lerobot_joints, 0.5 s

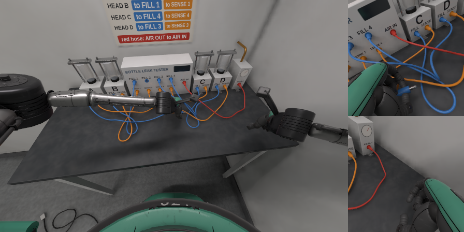R joints 68 91 -86 142 29 -78 132, 394 -325 949, 33 19 -93, 49 -87 0, 13, tips 17 27 107, 17 67 108, 6 43 75, -10 40 66, -21 39 59. L joints 85 29 -104 105 37 -58 103, 490 -35 893, 0 -29 -96, -100 -2 0, 0, tips 17 -37 105, 18 -58 107, 7 -45 62, -10 -42 56, -22 -42 51. Torso joints 301. Base. Head 0 47. Camera 109 0 1351, 63 0 -78, 0 -100 0
{"right_j1.pos": 67.7, "right_j2.pos": 90.5, "right_j3.pos": -86.3, "right_j4.pos": 141.6, "right_j5.pos": 28.9, "right_j6.pos": -77.8, "right_j7.pos": 131.7, "right_grip.pos": 14, "right_thumb_x.pos": 16.9, "right_thumb_y.pos": 27.1, "right_thumb_z.pos": 106.6, "right_index_x.pos": 17.2, "right_index_y.pos": 67.0, "right_index_z.pos": 108.0, "right_middle_x.pos": 6.0, "right_middle_y.pos": 43.5, "right_middle_z.pos": 74.6, "right_ring_x.pos": -9.9, "right_ring_y.pos": 40.4, "right_ring_z.pos": 65.5, "right_little_x.pos": -21.0, "right_little_y.pos": 38.9, "right_little_z.pos": 59.4, "left_j1.pos": 84.8, "left_j2.pos": 28.9, "left_j3.pos": -104.4, "left_j4.pos": 104.7, "left_j5.pos": 36.6, "left_j6.pos": -57.6, "left_j7.pos": 102.7, "left_grip.pos": 0, "left_thumb_x.pos": 16.7, "left_thumb_y.pos": -36.7, "left_thumb_z.pos": 104.7, "left_index_x.pos": 18.5, "left_index_y.pos": -58.1, "left_index_z.pos": 107.5, "left_middle_x.pos": 6.8, "left_middle_y.pos": -45.1, "left_middle_z.pos": 62.4, "left_ring_x.pos": -9.9, "left_ring_y.pos": -42.4, "left_ring_z.pos": 56.1, "left_little_x.pos": -21.7, "left_little_y.pos": -41.7, "left_little_z.pos": 51.0, "t1.pos": 301.2, "forward.pos": 0.0, "left.pos": 0.0, "turn_left.pos": 0.0, "pan.pos": 0.1, "tilt.pos": 47.0}

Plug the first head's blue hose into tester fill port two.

{"right_j1.pos": 67.8, "right_j2.pos": 90.6, "right_j3.pos": -86.1, "right_j4.pos": 141.7, "right_j5.pos": 29.0, "right_j6.pos": -78.0, "right_j7.pos": 131.7, "right_grip.pos": 14, "right_thumb_x.pos": 17.0, "right_thumb_y.pos": 27.0, "right_thumb_z.pos": 106.6, "right_index_x.pos": 16.7, "right_index_y.pos": 67.1, "right_index_z.pos": 107.9, "right_middle_x.pos": 6.7, "right_middle_y.pos": 43.3, "right_middle_z.pos": 74.6, "right_ring_x.pos": -10.0, "right_ring_y.pos": 40.4, "right_ring_z.pos": 65.1, "right_little_x.pos": -21.4, "right_little_y.pos": 39.2, "right_little_z.pos": 58.6, "left_j1.pos": 89.3, "left_j2.pos": 30.3, "left_j3.pos": -99.6, "left_j4.pos": 110.2, "left_j5.pos": 45.6, "left_j6.pos": -75.2, "left_j7.pos": 115.8, "left_grip.pos": 0, "left_thumb_x.pos": 20.7, "left_thumb_y.pos": -58.6, "left_thumb_z.pos": 91.7, "left_index_x.pos": 23.1, "left_index_y.pos": -36.9, "left_index_z.pos": 93.3, "left_middle_x.pos": 6.8, "left_middle_y.pos": -45.1, "left_middle_z.pos": 62.4, "left_ring_x.pos": -10.0, "left_ring_y.pos": -42.6, "left_ring_z.pos": 55.8, "left_little_x.pos": -21.0, "left_little_y.pos": -40.8, "left_little_z.pos": 51.7, "t1.pos": 300.4, "forward.pos": 0.0, "left.pos": 0.0, "turn_left.pos": 0.0, "pan.pos": 0.1, "tilt.pos": 47.0}
